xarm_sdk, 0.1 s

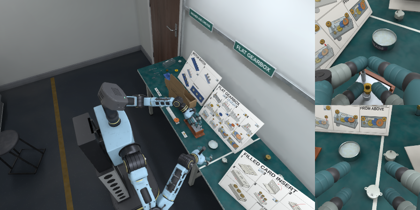R 498 -290 154, 79 14 -60, 18 -98 0, 39, tips 19 -28 131, 19 28 131, -19 28 131, -19 -28 131. L 608 -47 107, 41 -72 -56, -87 -48 -1, 0, tips 19 7 130, 19 -7 130, -19 -12 131, -19 13 132. Base. Camera 52 -655 1259, 24 60 -76, 91 -42 -4
right.set_servo_cartesian([498.3, -290.0, 154.4, -179.7, -53.0, 9.8])
right.set_gripper_position(300)
right.move_thumb(18.6, -27.7, 130.6)
right.move_index(18.6, 28.0, 130.7)
right.move_middle(-18.6, 27.7, 130.6)
right.move_ring(-18.6, -28.0, 130.7)
left.set_servo_cartesian([607.6, -46.8, 107.0, -178.5, -55.9, -62.3])
left.set_gripper_position(0)
left.move_thumb(18.6, 6.9, 130.5)
left.move_index(18.6, -7.1, 130.3)
left.move_middle(-18.6, -12.0, 131.3)
left.move_ring(-18.6, 12.6, 131.6)
base.move(0.0, 0.0, 0.0)

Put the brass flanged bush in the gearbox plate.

right.set_servo_cartesian([498.3, -290.1, 154.4, -179.8, -53.0, 9.9])
right.set_gripper_position(301)
right.move_thumb(18.6, -27.7, 130.5)
right.move_index(18.6, 28.1, 130.6)
right.move_ring(-18.6, -28.1, 130.6)
left.set_servo_cartesian([606.1, -41.7, 104.7, -176.9, -66.6, -65.4])
left.move_thumb(18.6, 6.1, 130.3)
left.move_index(18.6, -5.2, 129.9)
left.move_middle(-18.6, -6.9, 129.7)
left.move_ring(-18.6, 7.5, 130.1)
base.move(0.1, -0.1, 0.0)
